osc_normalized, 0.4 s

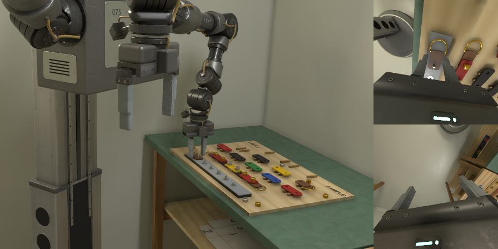R 485 -407 425, 0 0 -100, 0 100 0, 110. L 100 460 41, 0 0 -100, 57 82 0, 39. Base. Camera 941 -1050 627, -49 83 -27, 85 52 5

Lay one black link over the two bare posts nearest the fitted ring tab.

[0.000, 0.000, 0.000, 0.000, 0.000, 0.000, -1.00, 0.253, 0.227, 0.235, 0.000, 0.000, 0.000, 0.22, 0.000, 0.000, 0.000]
